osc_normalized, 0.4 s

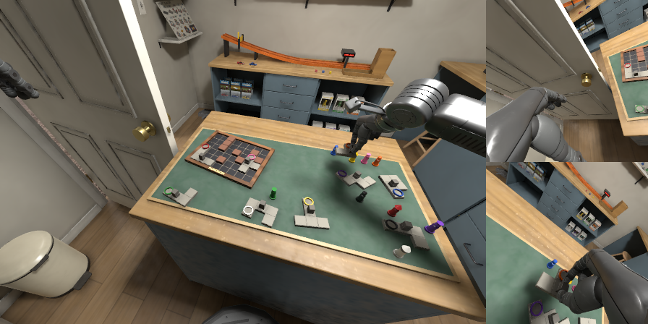R 504 -418 974, 0 0 -100, 92 -39 0, 2, tips 15 35 124, 16 60 125, 6 45 63, -10 43 56, -22 42 51. L 426 323 1190, 0 0 -100, -100 0 0, 96, tips 15 12 123, 21 -106 124, 4 -106 125, -13 -107 122, -28 -104 102. Base. Camera 121 -12 1331, 71 -10 -70, -13 -99 1

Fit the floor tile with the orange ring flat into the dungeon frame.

[0.071, 0.587, 0.005, 0.004, -0.005, -0.072, 1.00, 0.000, 0.000, 0.000, 0.000, 0.000, 0.000, 0.000, 0.000, 0.000, 0.000, 0.000, 0.000, 0.000, 0.000, 0.000, 0.003, 0.003, -0.002, 0.000, 0.000, 0.000, -1.00, 0.000, 0.000, 0.000, 0.000, 0.000, 0.000, 0.000, 0.000, 0.000, 0.000, 0.000, 0.000, 0.000, 0.000, 0.000, 0.000, 0.000, 0.000]
